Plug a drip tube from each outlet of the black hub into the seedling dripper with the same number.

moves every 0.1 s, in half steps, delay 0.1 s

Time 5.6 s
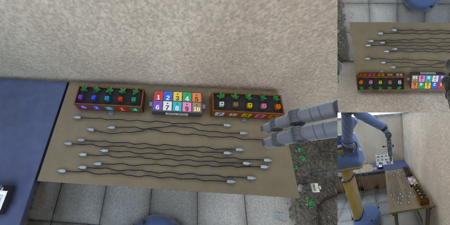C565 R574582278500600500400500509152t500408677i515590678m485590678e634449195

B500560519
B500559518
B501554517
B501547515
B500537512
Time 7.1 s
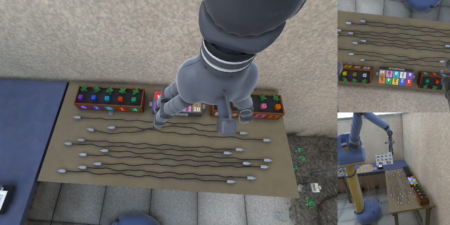C565 R522582289500600500400500501152t500408677i515590678m485590678e586449212

E406511
E409511
E433508
hold
hold
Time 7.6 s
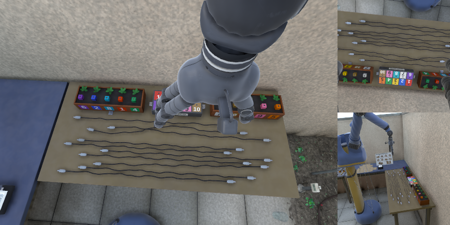C565 R522582289500600500400500501152t500408677i515590678m485590678e586449212

hold
hold
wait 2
R499500498t500501500i500499500m500499500
R504508500t500509500i500491500m500491500e513516505
R509514500t500512500i500488500m500488500e523528507
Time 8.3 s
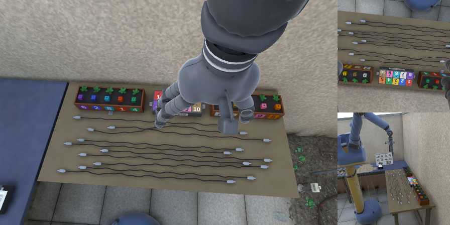C565 R523583289500600500400500501152t500409677i515589678m485589678e587449212

R506510499t500511499i500489499m500489499e518522505
Rt500508499i500490499m500490499
Rt500506500i500489500m500489500
R496496495t500506500i500488500m500488500
Rt500506500i500488500m500488500
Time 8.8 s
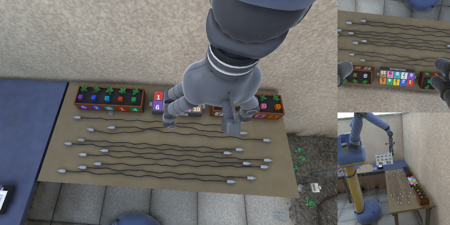C565 R524585289500600500400500501122t500425677i515570678m485570678e589453213

Rt500507500i500488500m500488500
R497498497t500508500i500488500m500488500
Rt500509500i500488500m500488500
R494496496t500509500i500488497m500488497
Rt500509500i500488492m500488492
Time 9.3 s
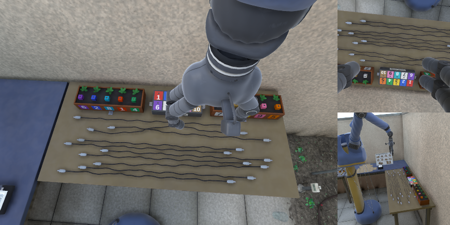C565 R524585289500600500400500501091t500437677i515551678m485551678e589453213

Rt500510500i500487486m500487486
Rt500510500i500488486m500488486
Rt500511495i500489490m500489490
R499498498t500512489i500490496m500490496
Rt500512485
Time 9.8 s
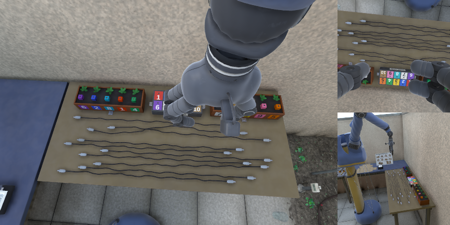C565 R524584289500600500400500501055t500453674i515531661m485531661e589453213

R502496499t500512487i500495500m500495500
R506496499502502499500t500509493i500495500m500495500
R511496500t500507497
R515496500503504501500t500505500
R518496501504504500500t500505500
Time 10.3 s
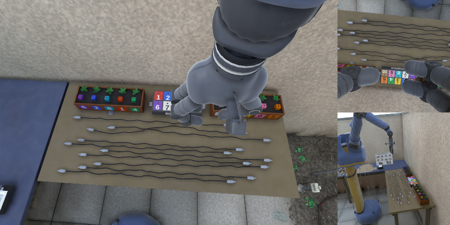C565 R526584290500600501400500502030t500470659i515523660m485523660e590453212

R522494499504504498500t500503500e510500483
R524494500504504498500t500505498i500497499m500497499e509498481
R527492501504506500500t500503500i500499500m500499500e514504476
R531494502504506500500t500504499i500497499m500497499e517508475
R536494502504506500500t500501500i500501500m500501500e518510472
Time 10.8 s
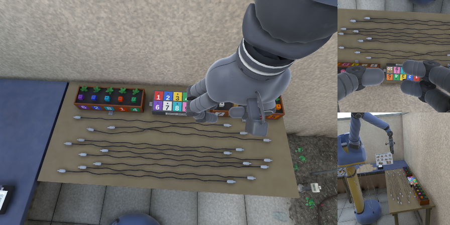C565 R534583291499600505400499507022t500476658i515521660m485521660e594454206

R539494500506508499500t500501500e519510470
R541494499506508499500e521512469
R543494499506508499500e521514469
R548496499506508499500e522516466
R548496499506508499500e523516464
